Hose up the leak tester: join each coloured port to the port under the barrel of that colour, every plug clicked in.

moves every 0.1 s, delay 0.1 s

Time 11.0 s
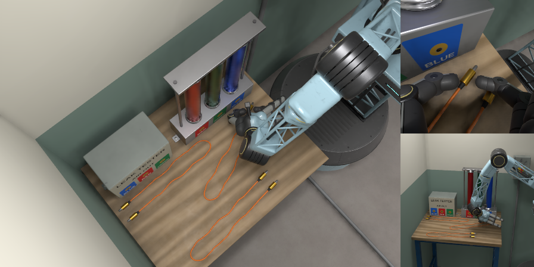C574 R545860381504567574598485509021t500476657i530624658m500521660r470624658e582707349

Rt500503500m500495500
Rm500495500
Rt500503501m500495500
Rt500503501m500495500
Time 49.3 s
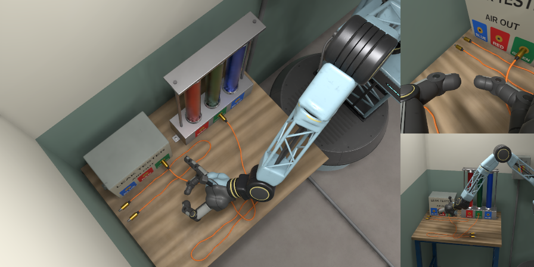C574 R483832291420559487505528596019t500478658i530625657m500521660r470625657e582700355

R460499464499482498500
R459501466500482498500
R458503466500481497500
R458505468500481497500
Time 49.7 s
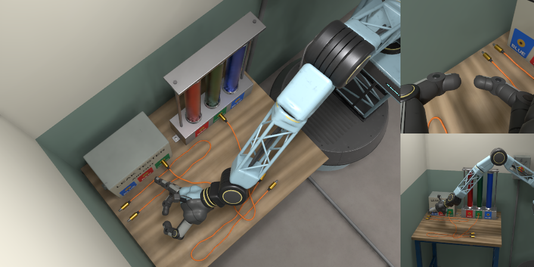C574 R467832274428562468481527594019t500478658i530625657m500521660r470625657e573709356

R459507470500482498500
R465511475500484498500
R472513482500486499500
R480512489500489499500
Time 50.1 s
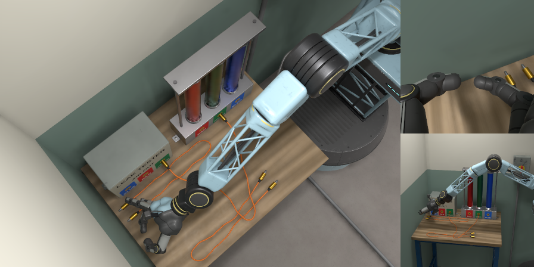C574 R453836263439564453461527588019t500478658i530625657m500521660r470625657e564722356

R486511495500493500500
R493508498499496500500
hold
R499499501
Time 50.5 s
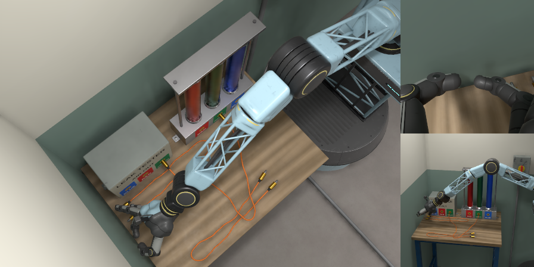C574 R449840261443564449455528585019t500478658i530625657m500521660r470625657e558728360

Rm500499500
hold
R500503501
R502506502
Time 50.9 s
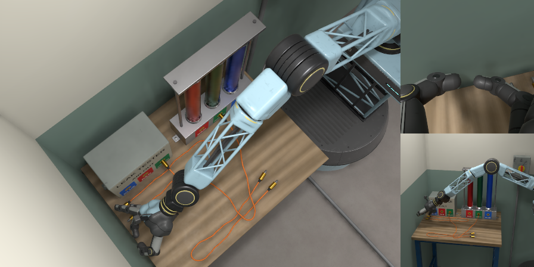C574 R450840261443564449455528585018t500478658i530625657m500520660r470625657e557728361

R502510502
R501511501
R500511501
R500508500
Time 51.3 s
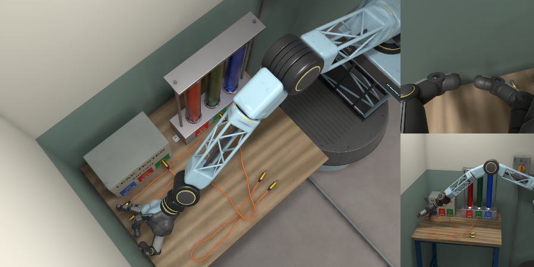C574 R450844262443564449455528585018t500478658i530625657m500520660r470625657e555731362

R502505498
R504503495
R507502492
R509500490
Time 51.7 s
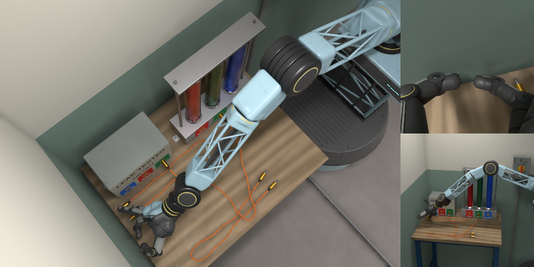C574 R452846259443564449455528585018t500478658i530625657m500520660r470625657e555732361

R512500487
R514500485
R515500484
R514500485
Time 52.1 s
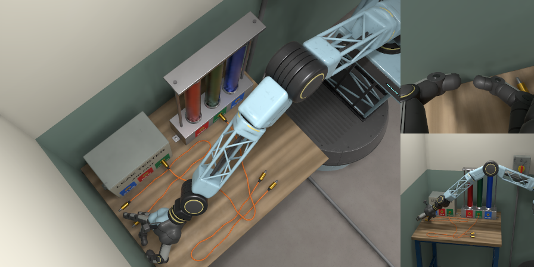C574 R458846253443564449455528585018t500478658i530625657m500520660r470625657e559731356

R514500484
R514500484
R513500485
R511500488
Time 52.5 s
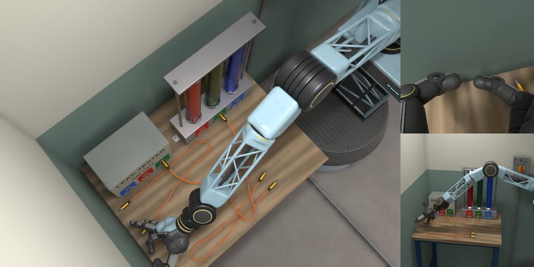C574 R463846247443564449455528585018t500478658i530625657m500520660r470625657e564731350

R509500491
R506500494
R504498497503500501500
R501493500506500502500
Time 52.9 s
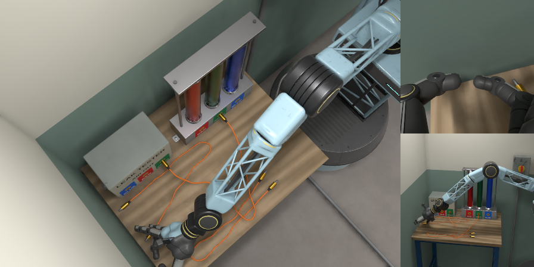C574 R465846245443565450455526585018t500478658i530625657m500520660r470625657e568731345

R501487504508499504500
R499485511511497506500
R497491523513495507500
R497499531513493507500
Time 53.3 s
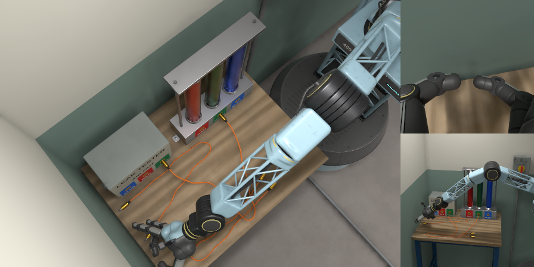C574 R465841249440567456449510586018t500478658i530625657m500520660r470625657e581727336

R494508541512491507500
R493516542510490506500
R494519535508492505500
R493519527507494504500
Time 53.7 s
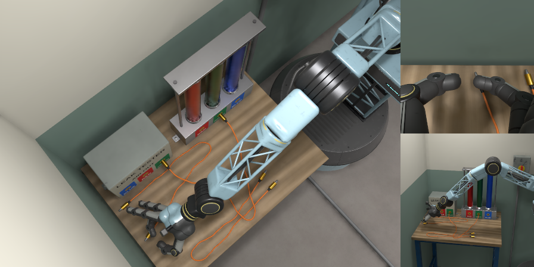C574 R462848267438568459438490578018t500478658i530625657m500520660r470625657e570722349

R494516518506497504500
R494513513504499503500
R497507506
hold
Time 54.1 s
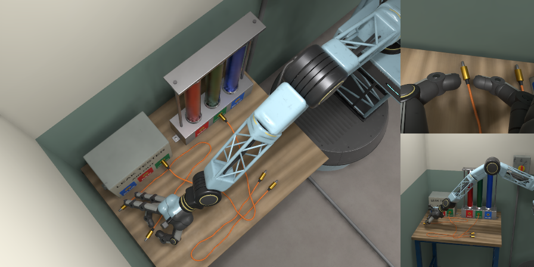C574 R460852272437567461437484576018t500478658i530625657m500520660r470625657e566725352

R500500500500500500500
hold
hold
R499502500502500499500
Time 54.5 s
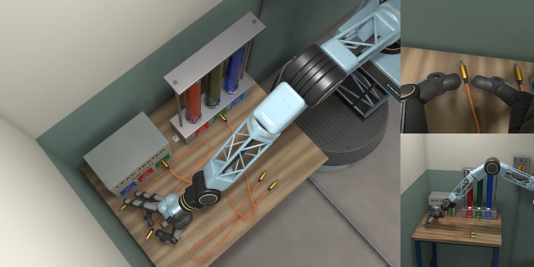C574 R460852272437567461437484576018t500478658i530625657m500520660r470625657e566725352

R497503499504500497500
R497503497505499496500
R497503497505499497500
R497503498504500497500
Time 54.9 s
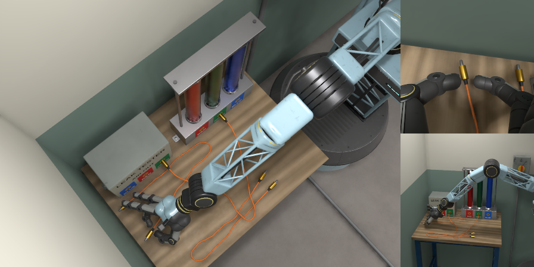C574 R459854271441573465435483574018t500478658i530625657m500520660r470625657e573728342

R497503497504500497500
R498504498504500498500
R498504498503500498500
R499505498503500498500
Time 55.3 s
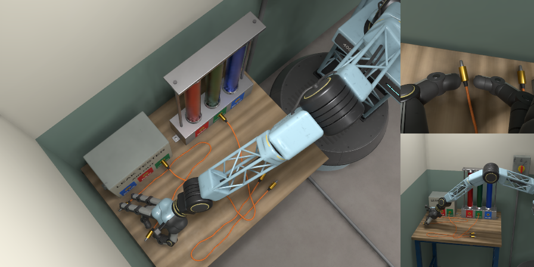C574 R458855270444577469434482573018t500478658i530625657m500520660r470625657e579733335

R498505499
R499505499502500499500
R499505501
R500506500
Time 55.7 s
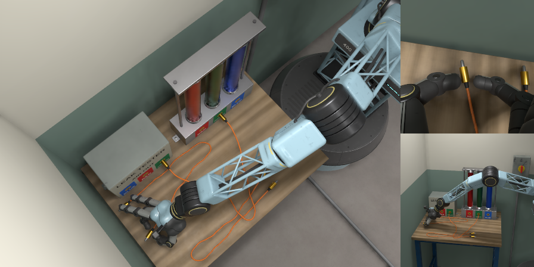C574 R457858270445578471434481573018t500478658i530625657m500520660r470625657e580738332

R499505500
R499504500
R500503500
R500502500
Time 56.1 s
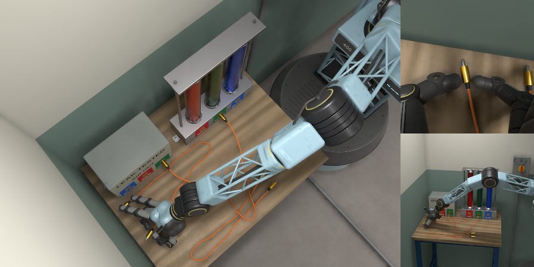C574 R457859270445578471434481573018t500478658i530625657m500520660r470625657e580739331

R500503501
hold
R500500500t500499500
hold
hold
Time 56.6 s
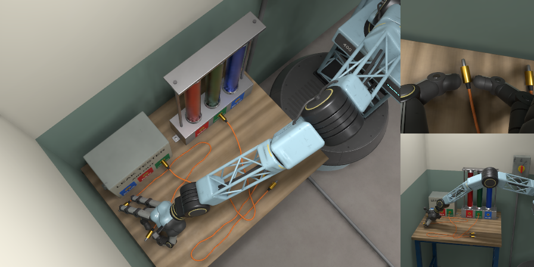C574 R457859270445578471434481573018t500478658i530625657m500520660r470625657e580739331

Rt500499501
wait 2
R500501501t500503500m500496500
Rt500505500m500495500
Rm500495500
R500501501t500504500m500495500
Rt500503500m500495500
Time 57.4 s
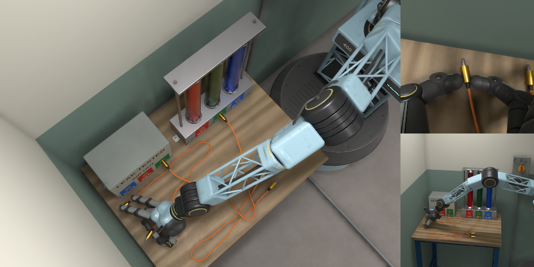C574 R457859270445578471434481573009t500482658i530625657m500515660r470625657e580739332

Rt500502498i500499501m500493496r500499501
Rt500511493i500495505m500480487r500496504
Rt500519487i500493506m500470477r500493506
Rt500522485i500492506m500467474r500492507
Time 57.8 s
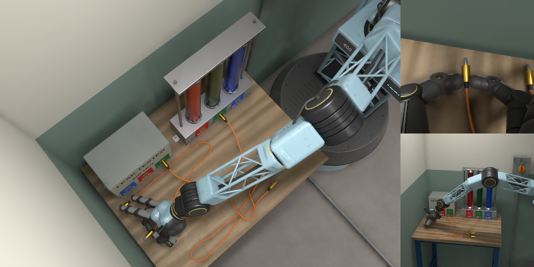C574 R457859270445578471434481573007t500482658i530621660m500513659r470621660e580739332

Rt500524484i500490507m500466474r500490508
Rt500524483i500493505m500466474r500492505
Ri500497502r500494505
Ri500509494r500510492
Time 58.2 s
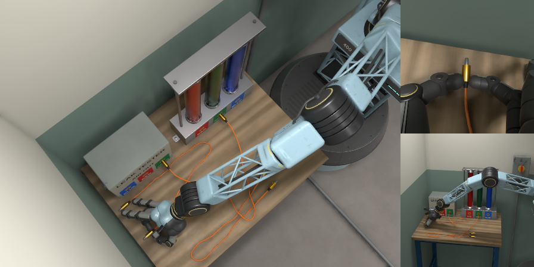C574 R457859270445578471434481573007t500482659i530606671m500513659r470610669e580739332

Ri500509494r500517487
hold
Ri500509493
Ri500510492
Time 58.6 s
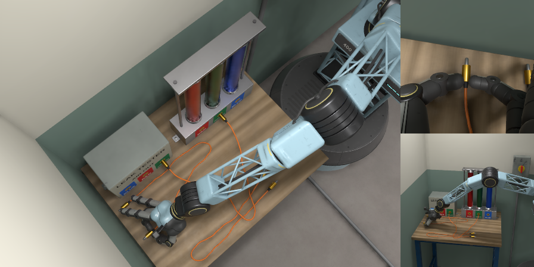C574 R457859270445578471434481573007t500483659i530615665m500513659r470624657e580739332

Ri500510491
Ri500508493
hold
hold
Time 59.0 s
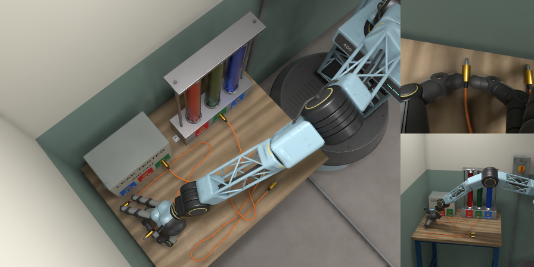C574 R457859270445578471434481573007t500483659i530624658m500513659r470625657e580739332

hold
R503497501498500502500
R508491504495500504500
R512484507492502506500
